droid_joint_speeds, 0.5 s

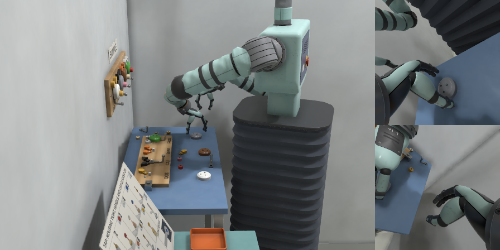R joints -4 13 -15 129 32 -102 50, 362 -198 935, 0 0 -100, 100 0 0, 31, tips 12 17 104, 20 61 105, 5 61 105. L joints 65 15 -85 67 129 -70 -66, 356 -55 876, 0 0 -100, 71 71 0, 72, tips 13 3 104, 20 -82 106, 5 -81 106. Torso joints 371. Base. Camera -243 1709 1639, 32 -87 -37, -94 -34 -1

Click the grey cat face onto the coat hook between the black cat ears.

[0.00, 0.00, 0.00, 0.00, 0.00, 0.00, 0.00, 0.62, 0.000, 0.000, 0.000, 0.000, 0.000, 0.000, 0.000, 0.000, 0.000, -0.07, -0.09, 0.00, -0.18, -0.03, -0.01, -0.10, 0.45, 0.000, -0.025, 0.000, 0.000, 0.024, 0.000, 0.000, 0.027, 0.000, 0.000, 0.000, 0.000, 0.000]
